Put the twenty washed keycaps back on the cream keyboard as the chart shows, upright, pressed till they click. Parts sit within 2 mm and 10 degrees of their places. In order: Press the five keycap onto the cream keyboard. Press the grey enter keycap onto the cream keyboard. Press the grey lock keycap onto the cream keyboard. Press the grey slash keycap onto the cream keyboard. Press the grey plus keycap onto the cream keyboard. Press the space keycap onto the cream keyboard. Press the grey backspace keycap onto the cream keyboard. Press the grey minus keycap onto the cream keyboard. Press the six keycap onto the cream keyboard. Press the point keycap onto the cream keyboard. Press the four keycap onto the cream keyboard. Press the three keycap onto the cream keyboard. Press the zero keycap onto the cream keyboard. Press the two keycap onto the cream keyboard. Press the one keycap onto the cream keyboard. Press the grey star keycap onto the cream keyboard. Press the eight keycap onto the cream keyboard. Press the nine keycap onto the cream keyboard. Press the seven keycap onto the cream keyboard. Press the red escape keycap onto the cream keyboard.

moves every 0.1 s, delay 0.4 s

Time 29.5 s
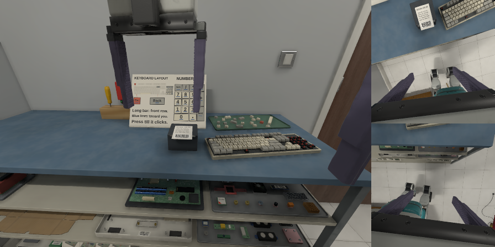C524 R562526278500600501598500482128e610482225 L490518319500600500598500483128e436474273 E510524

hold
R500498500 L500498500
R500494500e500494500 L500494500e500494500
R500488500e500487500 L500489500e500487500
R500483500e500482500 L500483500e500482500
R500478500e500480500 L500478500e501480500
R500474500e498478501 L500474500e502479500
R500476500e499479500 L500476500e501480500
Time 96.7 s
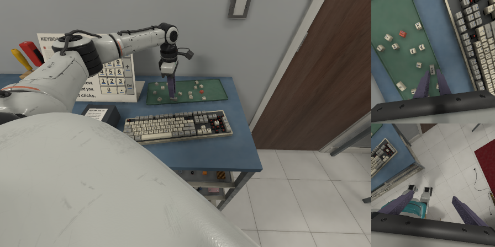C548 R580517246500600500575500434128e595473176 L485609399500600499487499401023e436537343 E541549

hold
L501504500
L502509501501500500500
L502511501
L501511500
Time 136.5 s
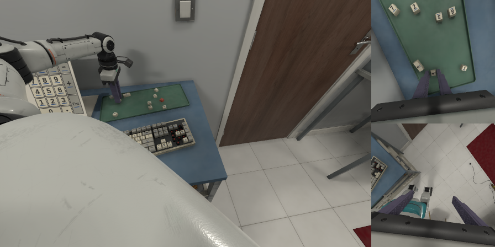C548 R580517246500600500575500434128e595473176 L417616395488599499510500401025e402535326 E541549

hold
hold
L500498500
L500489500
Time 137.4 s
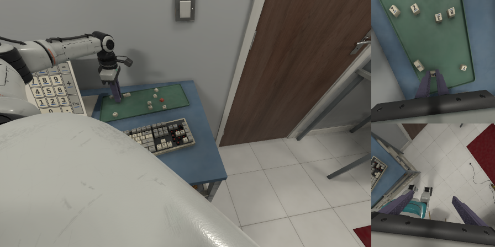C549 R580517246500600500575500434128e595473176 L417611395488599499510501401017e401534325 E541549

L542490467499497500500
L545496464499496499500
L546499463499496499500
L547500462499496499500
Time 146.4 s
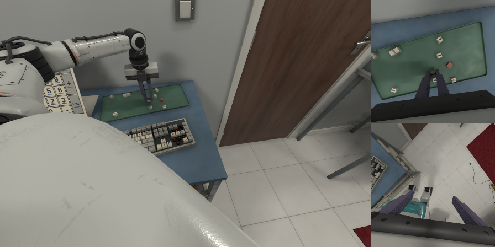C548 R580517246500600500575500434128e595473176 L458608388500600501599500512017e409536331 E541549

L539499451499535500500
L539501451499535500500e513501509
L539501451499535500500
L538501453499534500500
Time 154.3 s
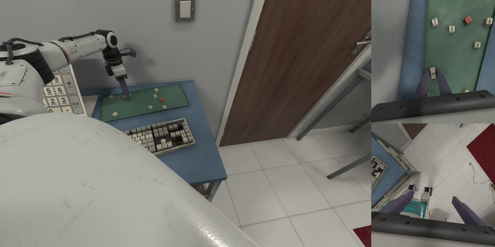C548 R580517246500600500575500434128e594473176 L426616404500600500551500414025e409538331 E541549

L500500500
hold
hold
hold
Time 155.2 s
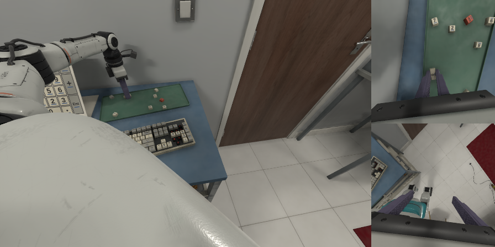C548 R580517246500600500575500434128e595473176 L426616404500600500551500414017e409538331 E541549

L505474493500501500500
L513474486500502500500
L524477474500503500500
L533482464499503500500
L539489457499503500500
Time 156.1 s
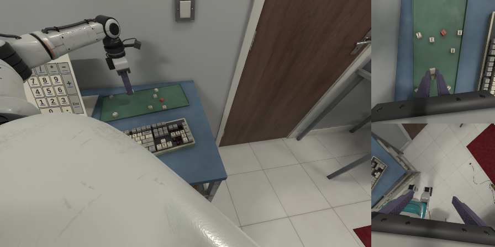C548 R580517246500600500575500434128e595473176 L440601388499600502547502412017e400532324 E541549

L545501452499504499500
L545500451498504499500
L545501451498503500500
L545501452499503500500e523507520
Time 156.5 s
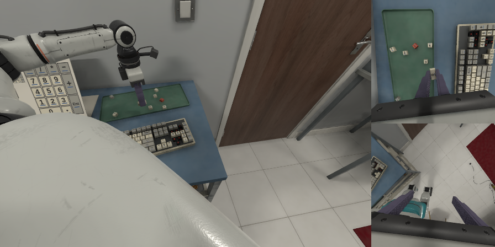C548 R580517246500600500575500434128e594473176 L459601367499600502541502409017e398532323 E541549

L544501453499504500500
L539503459499504499500
L531507465499503499500
L522509476499502499500
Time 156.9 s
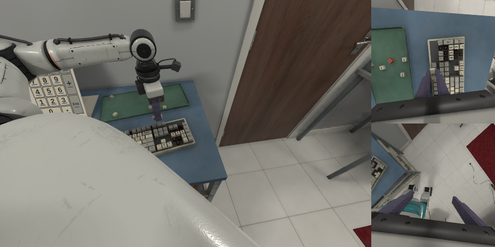C549 R580517246500600500575500434128e595473176 L479601346499600501536501407017e406535329 E541549

L514510485
L506506493
L502502498
hold
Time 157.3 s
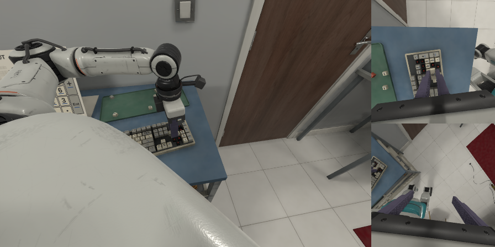C548 R580517246500600500575500434128e595473176 L493603331500600501532501405017e418540336 E541549

hold
L500508501
L500514501
L501514500
L500510500
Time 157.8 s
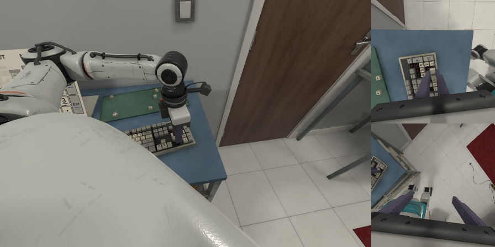C548 R580517246500600500575500434128e595473176 L494605329500600500532500405017e420541337 E541549

L500505500
L500502500500500500510
L500501500500500501505
hold
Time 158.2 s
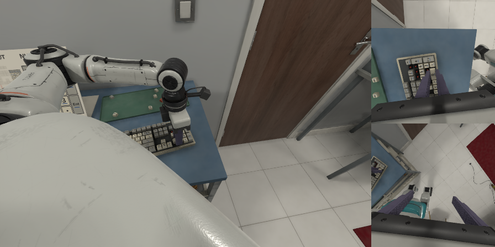C548 R580517246500600500575500434128e595473176 L495610330500600500532500405017e420542337 E541549

hold
hold
L500495500
L500491500500500500484
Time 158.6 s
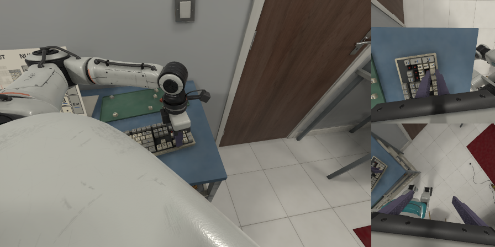C548 R580517246500600500575500434128e595473176 L495611330499600500532500405026e420543337 E541549

L499493500
hold
hold
L500501500
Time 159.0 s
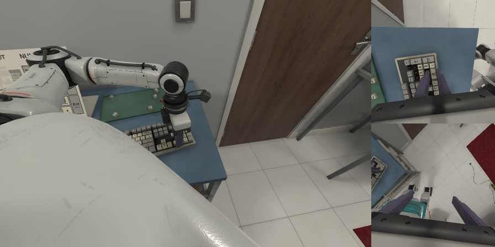C548 R580517246500600500575500434128e595473176 L495610330499600500532500405016e420542337 E541549

L500505500
L500509500
L500507501
L499504501500500500500
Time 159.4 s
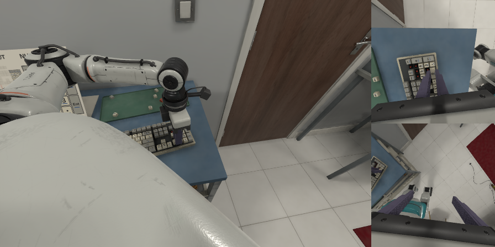C548 R580517246500600500575500434128e595473176 L494609330499600500532500405015e420542337 E541549

L499504501
hold
L499504501500500500510
L499502501
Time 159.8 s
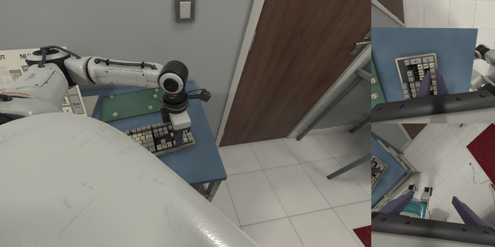C548 R580517246500600501575500434128e595474176 L495610330500600500532500405015e420543337 E541549

L500501501500500500508
L500500501
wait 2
L500499500
L500494500
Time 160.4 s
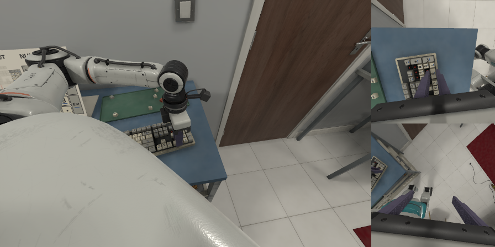C549 R580517246500600500575500434128e595473176 L495610330500600500532500405025e420543337 E541549

L500490500
L499492500
hold
L500500500
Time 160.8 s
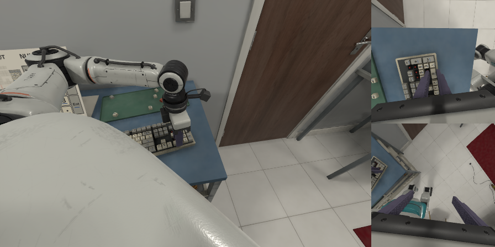C548 R580517246500600500575500434128e595473176 L495609330500600500532500405023e420542337 E541549

hold
L500499501500500500503
L497493507
L494487515500499500500
L488486528
L482489541500498500500
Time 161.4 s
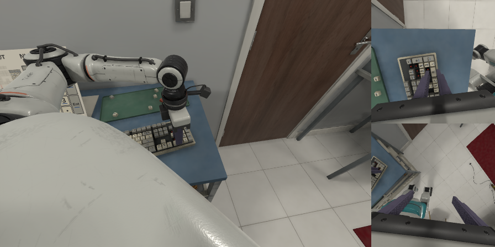C548 R580517246500600500575500434128e595473176 L494607330500600500532500405023e420542337 E541549

L478494551500497500500
L476498556500498500500
L475500558500498500500
L475500559500497501500e499497500
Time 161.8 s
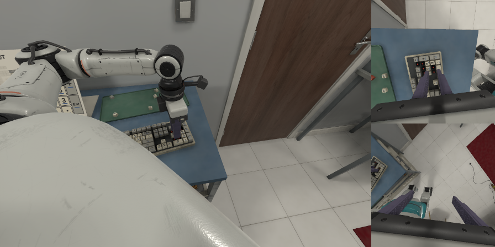C548 R580517246500600500575500434128e595473176 L490602339500600500533500406026e414538335 E541549

L474500559501497501500e504497503
L475500559501498500500
L475503559501498500500
L476506557502497501500
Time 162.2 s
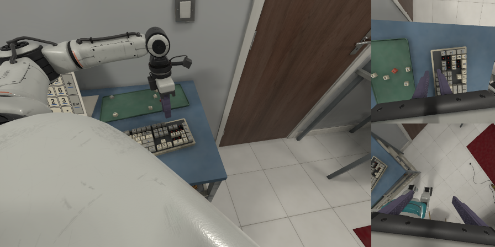C548 R580517246500600500575500434128e595474176 L480601364500600499537499407026e412537333 E541549

L479511550
L484516540502498501500
L490518525
L495516513
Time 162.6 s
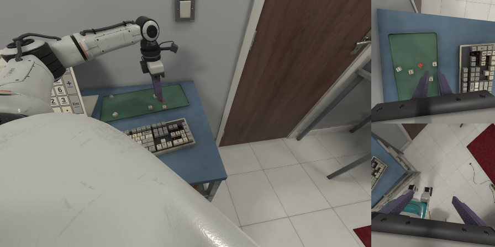C548 R580517246500600501575500434128e595473176 L468601389500600498540498409026e418537337 E541549

L499510506501500500500
hold
hold
hold
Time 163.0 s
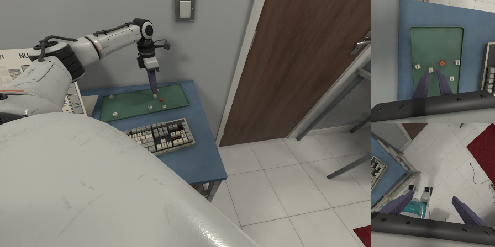C549 R580517246500600500575500434128e594473176 L462608404500600499543499410026e424540339 E541549

L499509499501499500500
L499517499501498500500
L499515499
L500509500
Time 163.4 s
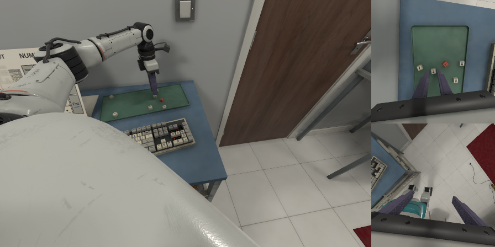C548 R580517246500600500575500434128e595473176 L462610405500600499543500410026e425540340 E541549

L500506500
L500504500500500500483
hold
hold
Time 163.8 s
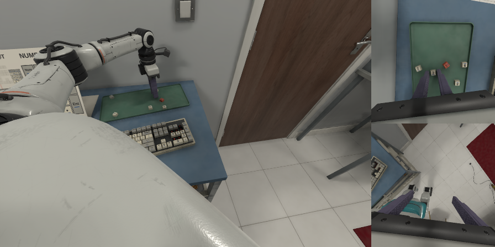C549 R580517246500600500575500434128e595473176 L461615404500600500544500410026e424542339 E541549

hold
hold
hold
L500498500
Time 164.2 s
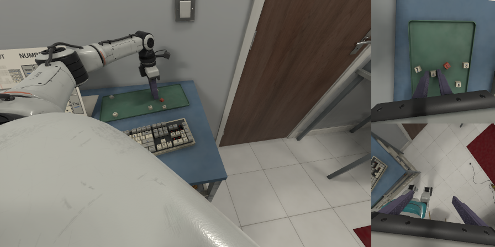C548 R580517246500600500575500434128e595473176 L461616404500600500544500410019e424543339 E541549

L500489500
L501479499500499500500
L503475493500493500500e494490499
L507475485500487500500e490488498
L513478473500481500500
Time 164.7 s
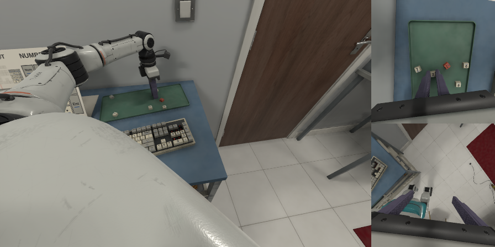C548 R580517246500600500575500434128e595473176 L461616404500600500544500410017e424542339 E541549

L519482461499475500500
L522489453499472500500
L524495449499472500500
L525499447498471499500
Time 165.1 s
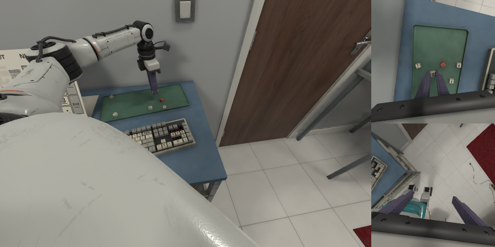C548 R580517246500600500575500434128e594473176 L464605400500600501557501418017e419537337 E541549

L526500446498471499500
L525501446498471500500
L526501447499471500500
L526501448499471499500
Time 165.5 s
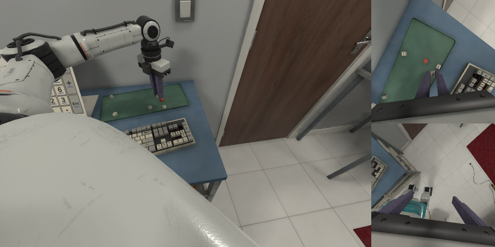C548 R580516246500600500575500434128e594473176 L474600379499600502585502448017e413536334 E541549

L525502448499471499500e511501506
L522504454499474499500
L519506462499478499500
L514509474498484500500
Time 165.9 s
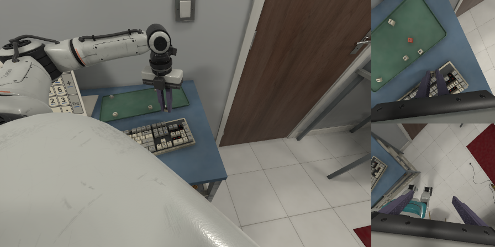C548 R580516246500600500575500434128e594473176 L485600356499600501599501489017e414538334 E541549

L508509484499490500500
L504506492499495499500
hold
hold
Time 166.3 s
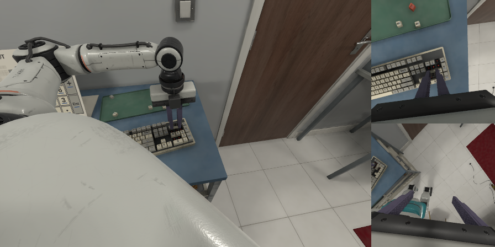C548 R580517246500600500575500434128e594473176 L494602338499600501597500526017e420540337 E541549

hold
L499505501501501501500
L499510501
L500511501
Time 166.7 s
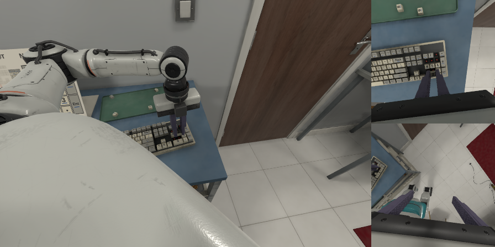C548 R580517246500600500575500434128e595473176 L495604335500600499595500532017e420540338 E541549

L500509500
L501506500
L501503500500501499510
L500502500500501500506
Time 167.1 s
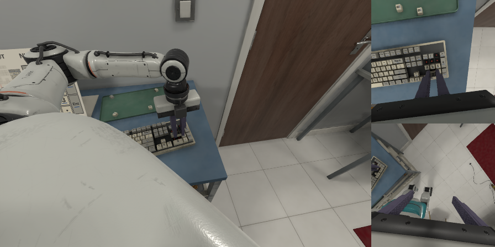C548 R580517246500600500575500434128e595473176 L495607335499600500595501531017e421541338 E541549

L500502500500500500500
hold
L500501501
L500500501
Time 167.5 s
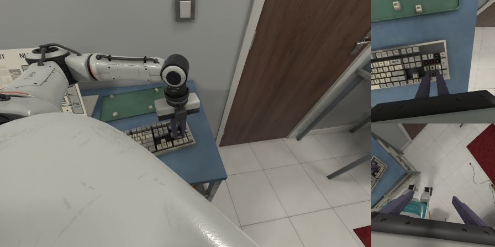C548 R580517246500600500575500434128e595473176 L495609335500600500595500531017e420542337 E541549

L500498501
L500498501500500500484
hold
hold
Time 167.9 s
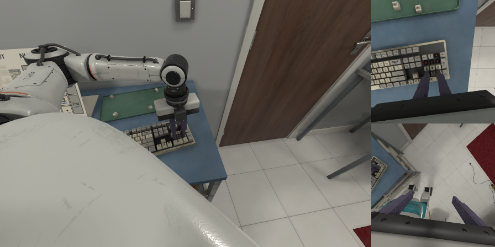C548 R580517246500600500575500434128e595473176 L495609335500600500595500531023e420542337 E541549

hold
L500501500
L500505500
L500509500
L500510500
L500509500
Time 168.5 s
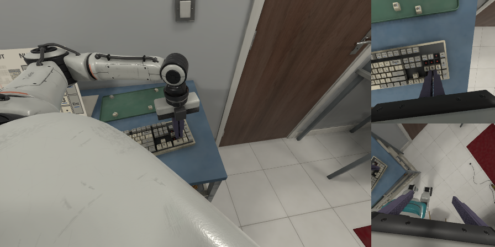C548 R580517246500600500575500434128e594473176 L495609335500600500595500531004e420541337 E541549

hold
hold
L500495500
L498483501500501501521
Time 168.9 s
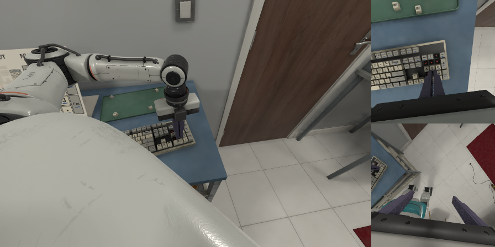C548 R580517246500600501575500434128e595473176 L495609336500600501595500531004e420542338 E541549

L492479505501508500500
L483484508501516500500
L473490513500523500500
L465495517499528500500
L461498519500531500500
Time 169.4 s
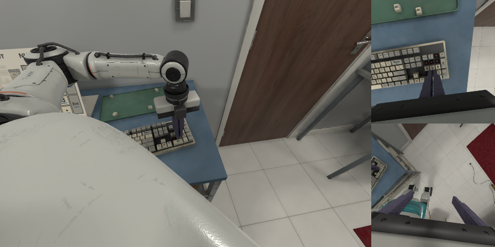C549 R580517246500600500575500434128e594473176 L494604336499600501596501528004e419540337 E541549

L459499519500533500500
L458500520500533501500
L458500520500533501500
L458500520500534501500
